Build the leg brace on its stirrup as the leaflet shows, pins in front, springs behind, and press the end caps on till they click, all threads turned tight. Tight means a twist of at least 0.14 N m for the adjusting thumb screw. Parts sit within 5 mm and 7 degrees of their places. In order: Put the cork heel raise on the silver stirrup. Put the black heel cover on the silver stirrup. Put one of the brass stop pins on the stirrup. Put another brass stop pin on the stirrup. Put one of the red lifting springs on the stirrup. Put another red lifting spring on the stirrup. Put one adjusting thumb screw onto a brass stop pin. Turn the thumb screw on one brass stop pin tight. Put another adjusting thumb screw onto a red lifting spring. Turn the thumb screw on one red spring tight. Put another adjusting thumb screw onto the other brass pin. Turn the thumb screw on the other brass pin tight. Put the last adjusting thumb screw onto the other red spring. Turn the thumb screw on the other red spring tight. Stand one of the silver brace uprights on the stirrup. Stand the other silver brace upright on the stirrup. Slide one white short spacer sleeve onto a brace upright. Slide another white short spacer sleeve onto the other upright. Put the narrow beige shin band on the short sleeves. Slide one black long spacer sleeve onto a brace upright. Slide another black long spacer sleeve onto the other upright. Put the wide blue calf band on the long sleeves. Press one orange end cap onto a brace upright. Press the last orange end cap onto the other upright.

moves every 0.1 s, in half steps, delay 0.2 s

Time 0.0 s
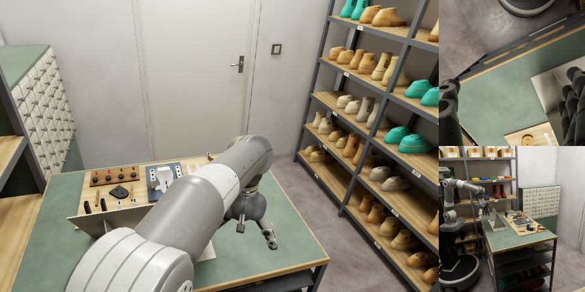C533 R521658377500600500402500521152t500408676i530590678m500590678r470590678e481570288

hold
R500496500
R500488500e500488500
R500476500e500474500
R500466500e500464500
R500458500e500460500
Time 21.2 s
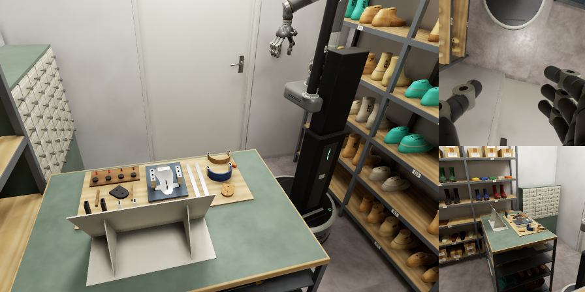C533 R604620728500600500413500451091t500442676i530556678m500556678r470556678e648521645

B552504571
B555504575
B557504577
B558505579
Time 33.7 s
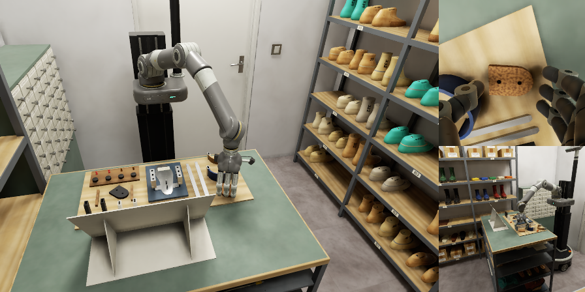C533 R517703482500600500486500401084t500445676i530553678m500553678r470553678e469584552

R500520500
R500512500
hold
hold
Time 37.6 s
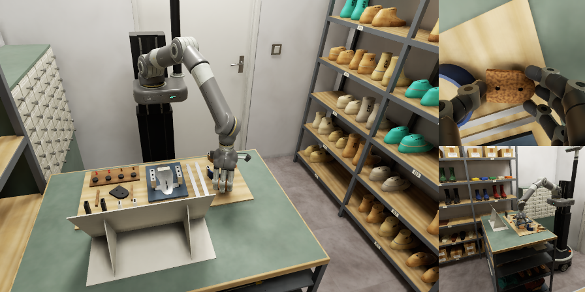C533 R509694481500600499485499401073t500450676i530527678m500546678r470530678e462572553

R386448486503482500500
R382458487503474500500
R379466490501468501500
R378478498501468501500
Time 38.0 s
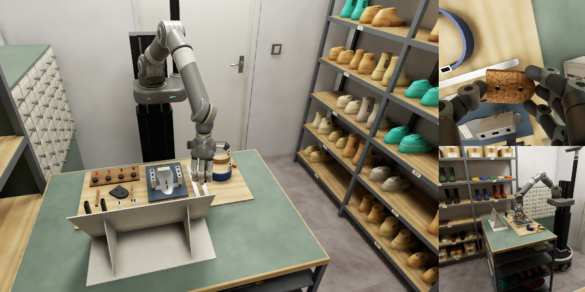C533 R484682478501600499496499400073t500450676i530527678m500546678r470530678e446559554

R385492505501470501500
R405514512501478501500
R430534518501486501500
R460556521501490501500
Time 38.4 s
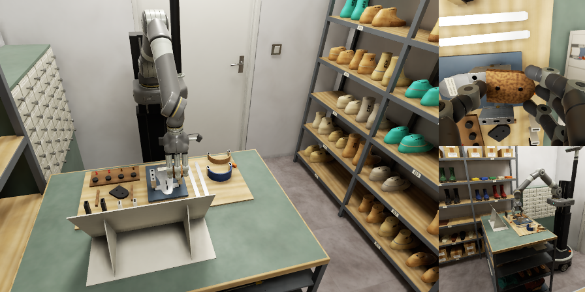C533 R458679477501600499520499402073t500450676i530527678m500546678r470530678e433552555

R481568520
R494560514
R498542507
R500520503499498501500
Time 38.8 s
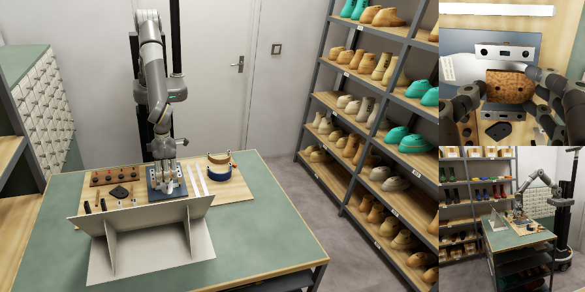C533 R450691482500600500526500403073t500450676i530527678m500546678r470530678e431556551

hold
R500498500500500500500
hold
hold
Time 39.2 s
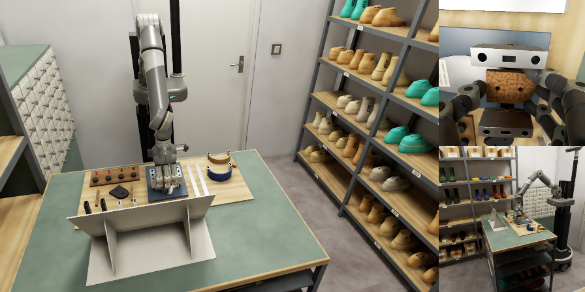C533 R450695482500600500527500404073t500450676i530527678m500546678r470530678e431557551

R503506500499500499500
R503512500497498497500
R501520501
R500526500
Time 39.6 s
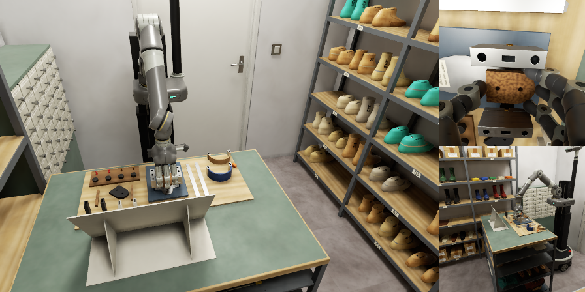C533 R451696482501600499527499404073t500450676i530527678m500546678r470530678e431557550

R500530500
R500526500
R500514500
hold
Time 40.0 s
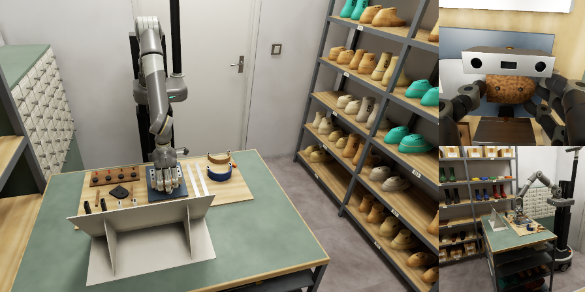C533 R451702482501600499527499404073t500450676i530527678m500546678r470530678e431560548

hold
Rt500508500i500498500m500495500r500495499
Rt500503500i500499500m500498500r500498500
Rt500499500i500501500m500501500r500501500
Rt500498500i500502500m500502500r500502500
Rt500497500i500504500m500504500r500504500
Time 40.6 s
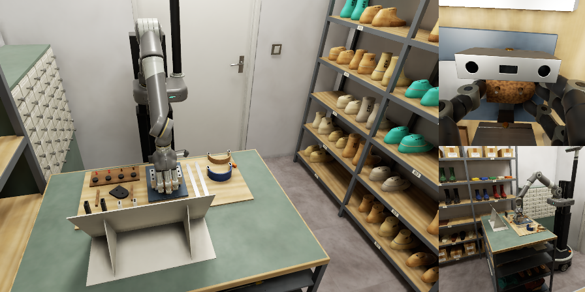C533 R451703482501600499527498404074t500449676i530528678m500547678r470531679e431561547

Rt500496500i500505500m500505500r500504500
Rt500489500i500521500m500510500r500520500
Rt500492500i500523500m500506500r500520500
Rt500496500m500502500
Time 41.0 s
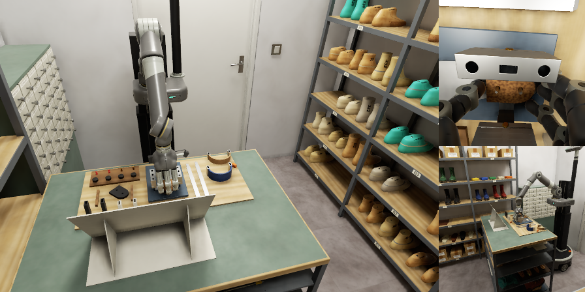C533 R451703482501600499527498404084t500445676i530534678m500552678r470537679e431561547

Rt500502500m500498500r500507499
Rt500504500
hold
hold
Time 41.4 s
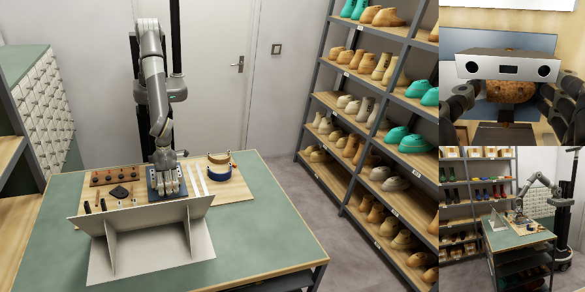C533 R451703482501600499527498404089t500442676i530553678m500554678r470553678e431561547

hold
R500486500
R499468499t500504500i500496500m500496500r500496500
R498444491500502500500t500510500i500495500m500495500r500495500
R492424480500508500500i500495500m500495500r500495500
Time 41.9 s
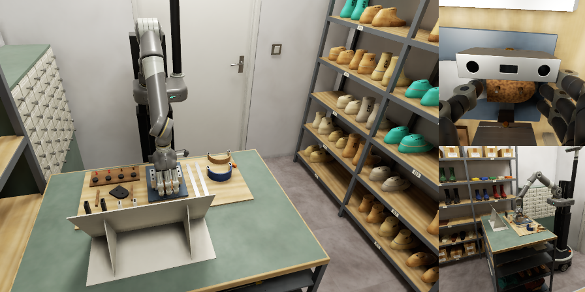C533 R451701482501600499527498404087t500444676i530553678m500554678r470553678e431559549

R480422461500514500500t500505500i500495500m500495500r500495500
R470434446501522501500t500504500i500495500m500495500r500495500
R453454440503534500500t500501500i500499500m500499500r500499500
R437472444501546499500t500506499i500498500m500498500r500498500
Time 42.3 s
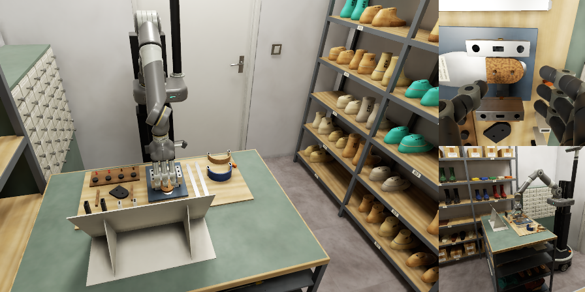C533 R448685476501600498520498402073t500452676i530548678m500548678r470548678e429554552

R417492457500556500500t500502500
R402508473501562501500t500505499i500497500m500496500r500497500
R393524496501560501500t500499500i500498500m500498500r500498500
R392538516500552500500r500499500
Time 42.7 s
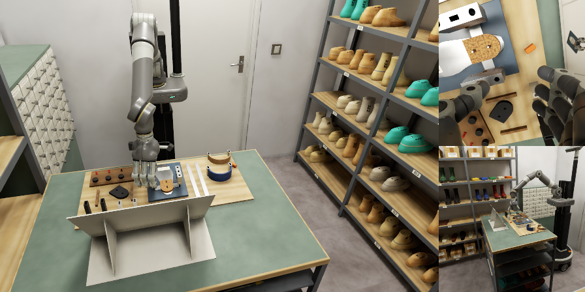C533 R432680465500600499482499402067t500455676i530546678m500546678r470545678e425558548

R395546531500538500500
R406552540500524500500
R423558541
R442560535
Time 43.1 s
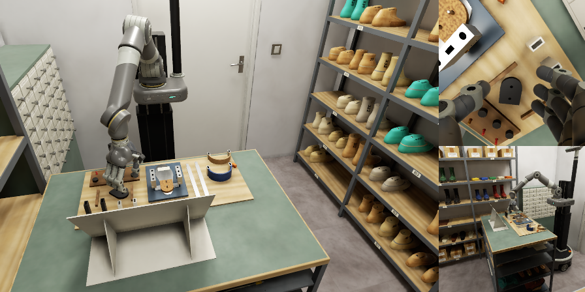C533 R409689469500600500449500414066t500455676i530544678m500544678r470544678e417559546

R468550521499500501500
R487534509
R498516504500500500500
hold
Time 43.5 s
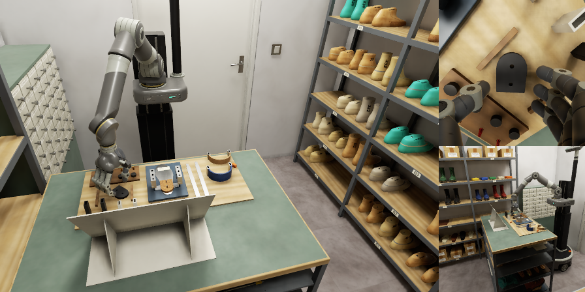C533 R398701476500600500446500416066t500454676i530544678m500544678r470544678e413562544

hold
hold
R500510500
R499518501
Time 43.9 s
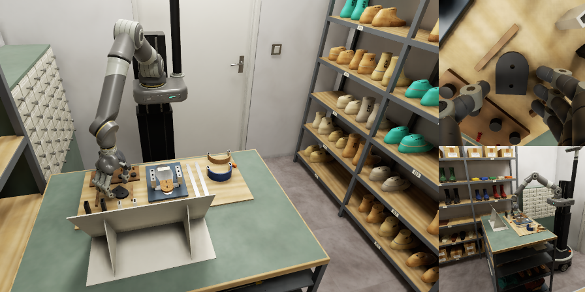C533 R398702476500600500447500415066t500454676i530544678m500544678r470544678e412563544

R500522500
R500520500
R500512500
hold
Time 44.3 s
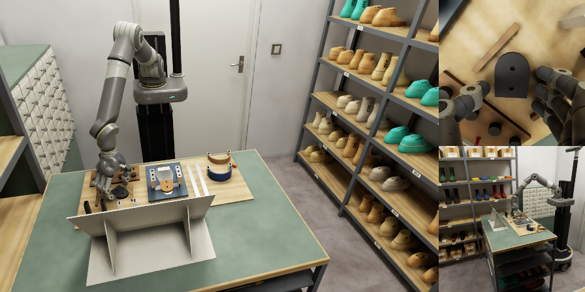C533 R398706476500600500447500415066t500454676i530544678m500544678r470544678e412565542

hold
Rt500505500i500495500m500495500r500495500
hold
Ri500495500m500495500r500495500
Rt500505500i500495500m500495500r500495500
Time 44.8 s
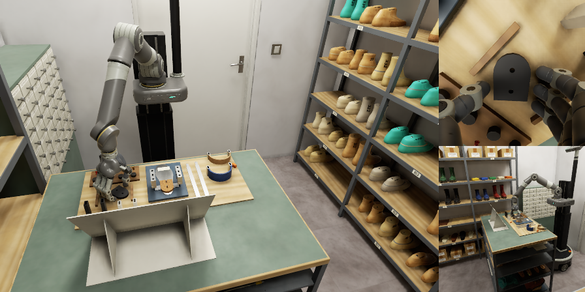C533 R398707476500600500447500415063t500456676i530542678m500543678r470542678e412566542

Rt500505500i500495500m500495500r500495500
Rt500505500i500495500m500495500r500495500
Rt500505500i500495500m500495500r500495500
Rt500499500i500500499m500499500r500495500
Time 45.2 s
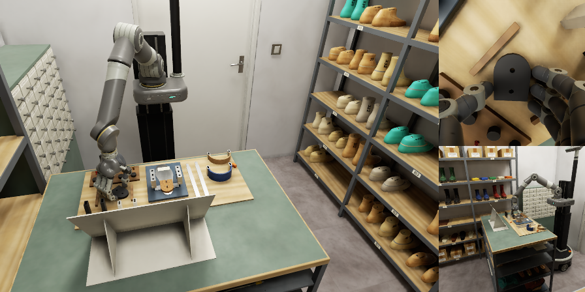C533 R398707476500600500447500415054t500461676i530537678m500538678r470537678e412565542

Rt500501500i500499500r500499500
Rt500505499i500498499m500497499r500499499
Rt500510498i500495499m500495499r500498499
Rt500512498i500494499m500494499r500496499
hold
Rt500510498i500494499m500494499r500495499
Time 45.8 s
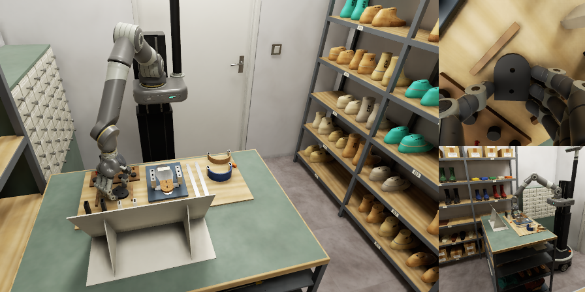C533 R398707476500600500447500415051t500462676i530536678m500537678r470534678e412566542

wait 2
R500492500
R499482499500502500500
R500476494500510500500
R502478490500518500500
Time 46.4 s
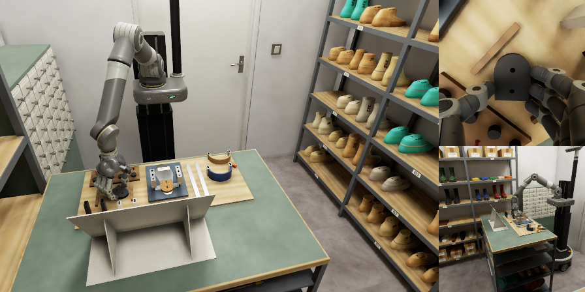C533 R398705476500600500446500416051t500463676i530535678m500537678r470534678e412564543

R502490485500526500500
R502504482500532500500
R501514486500526500500
R499518493500514500500
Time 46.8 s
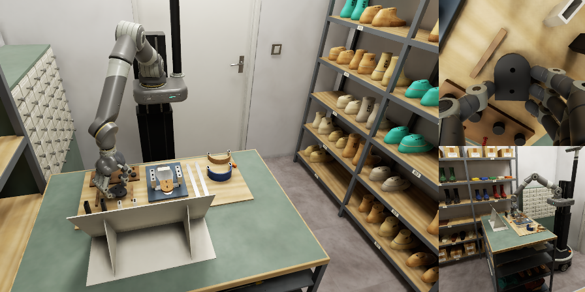C533 R398703473500600500431500428051t500463676i530535678m500537678r470533678e415565542

R500512497
hold
hold
hold
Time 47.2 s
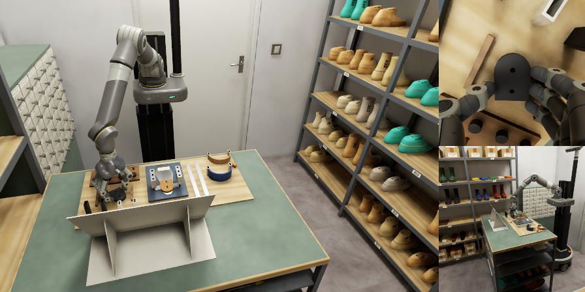C533 R398706472500600500427500432051t500463676i530535678m500537678r470533678e415568541

R500506500
R500510500
hold
hold
hold
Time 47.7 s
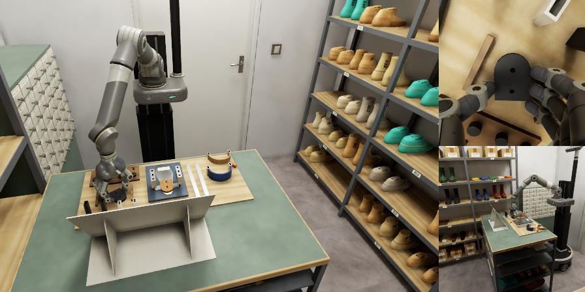C533 R398707472500600500427500432051t500463676i530535678m500537678r470533678e415568540

Rt500507498i500495499m500495499r500497499
Rt500502500i500498500m500498500r500499500
Rt500499500i500501500m500501500r500501500
Rt500498500i500502500m500502500r500502500
Rt500497500i500504500m500504500r500504500
Rt500496500i500505500m500505500r500505500
Rt500492500i500506500m500506500r500509500
Rt500494500i500505500m500504500r500507500
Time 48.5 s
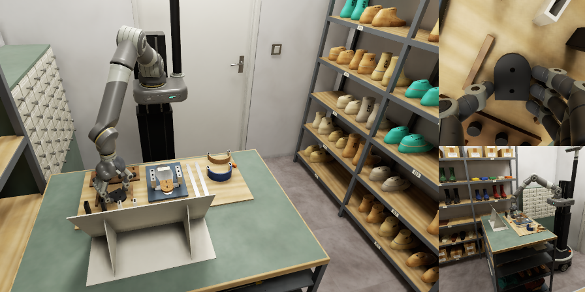C533 R398707472500600500427500432056t500460676i530538678m500540678r470536678e415568540

hold
hold
hold
hold
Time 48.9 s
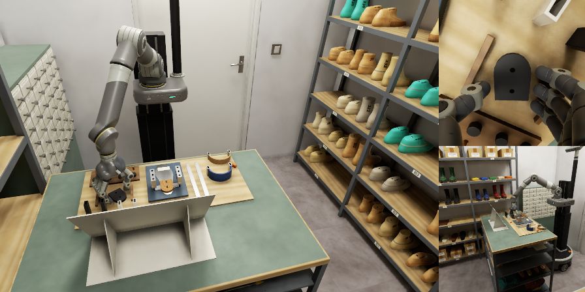C533 R398707472500600500427500432066t500454676i530543678m500544678r470543678e415568540

R500490500500502500500
R500480500500504500500
R501476501500514500500
R500480500500530500500
R502482496500552500500
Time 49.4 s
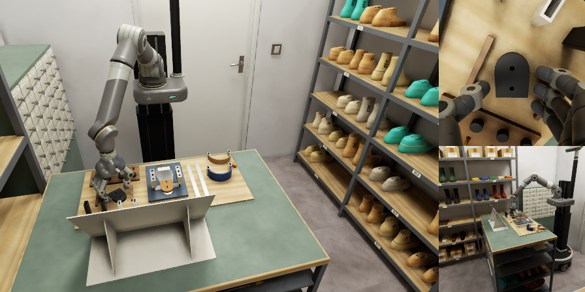C533 R398704472500600500423500436066t500454676i530543678m500544678r470543678e416566541

R504486496500572500500t500496500i500504500m500504500r500504500
R506490495500584500500t500488500i500512500m500512500r500512500
R506494495500590500500m500511500
R505496493500594500500
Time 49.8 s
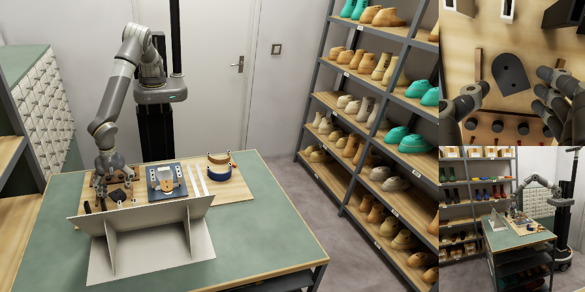C533 R399700471500600500402500482073t500451676i530547678m500548678r470547678e423566542

R506500495501592501500
R506504495500584500500
R506506495500572500500
R502510496500552500500
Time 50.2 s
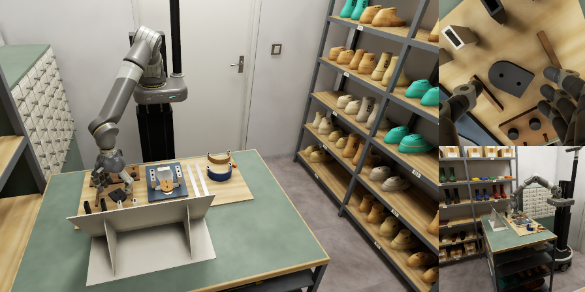C533 R400700470500600500413500550089t500443676i530555678m500555678r470555678e432570541

R501512499500530500500
R500510500500514500500
hold
hold
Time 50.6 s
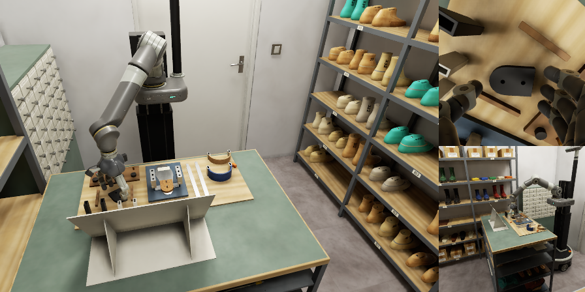C533 R401702469500600500430500572089t500443676i530555678m500555678r470555678e435574540

hold
R500510500
R501518501
R500522500
R500520500
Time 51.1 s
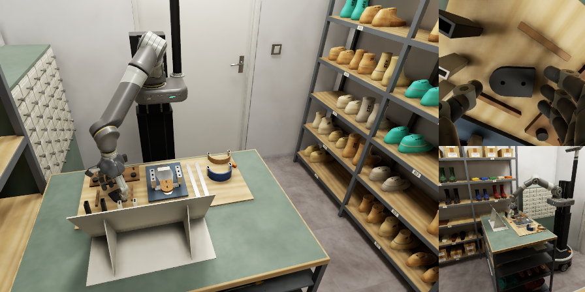C533 R401704469500600500430500572089t500443676i530555678m500555678r470555678e435575539

R500512500
R500504500
hold
Rt500505500i500495500m500495500r500494500
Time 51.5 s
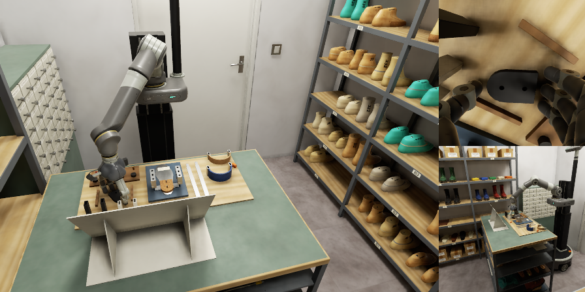C533 R401707469500600500430500572089t500443676i530555678m500555678r470555678e435577539

hold
R500502500500498500500i500495500
Rt500505500i500495500m500495500r500495500
Rt500505500i500495500m500495500r500495500
Ri500495500m500495500r500495500
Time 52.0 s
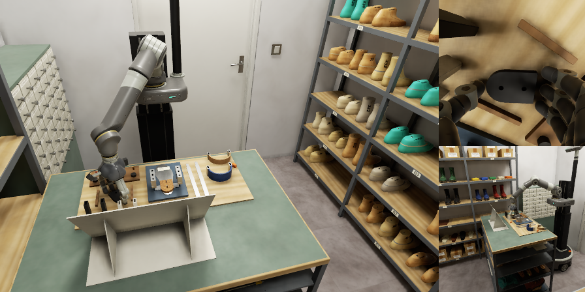C533 R401707469500600500430500571084t500447676i530551678m500554678r470550678e435577539

Rt500500499i500495500m500495500r500495500
Rt500499500i500495500m500495500r500500501
Rm500495500r500501500
Ri500495500m500495500
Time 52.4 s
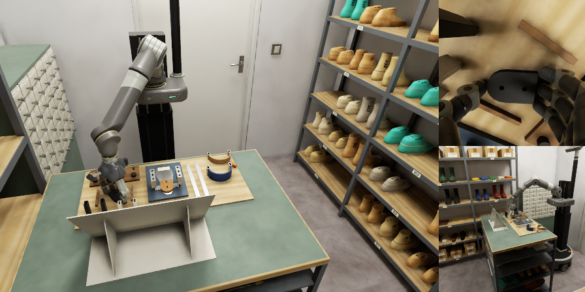C533 R401707469500600500430499571079t500448676i530547678m500550678r470546678e435577539

Ri500501500m500495500
Rm500495500
Ri500501500m500495500
Rt500502500i500499500m500499500r500499500
Rt500506500i500496500m500497500r500497500
Rt500510499i500494500m500495500r500495500
Rt500510499r500495500
Rt500510498i500493499m500493499r500495499
Rt500510499i500492499m500492499r500494499
hold
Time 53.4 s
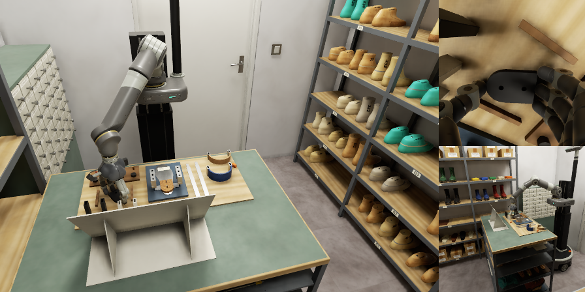C533 R401707469500600500430499571073t500449676i530546678m500546678r470545678e435577539

Rr500495500
R501494501
R501480501
R507458507500502500500
R519434518
R537420534500506500500
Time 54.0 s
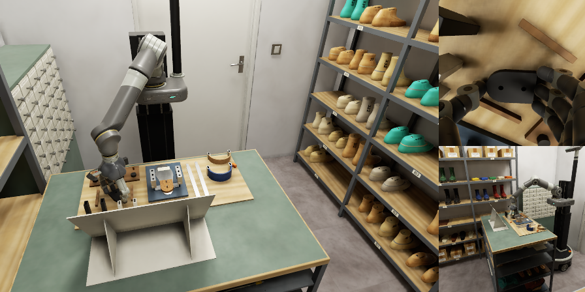C533 R401704470500600500430500571073t500449676i530545678m500545678r470545678e436573541

R553418549500512500500
R567426558500518500500
R580436560501524501500
R588448557503532500500
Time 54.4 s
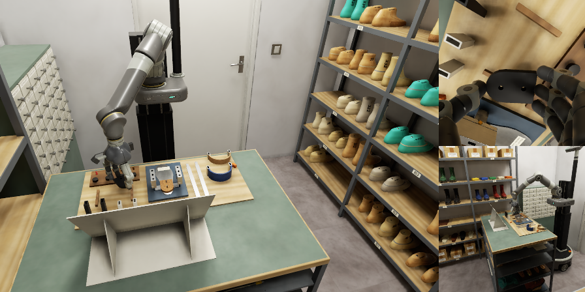C533 R410687478500600499435501576073t500449676i530545678m500545678r470545678e444558554

R596462553503536500500
R597478541503534500500
R592498523501528499500
R581520502501522499500e542520510
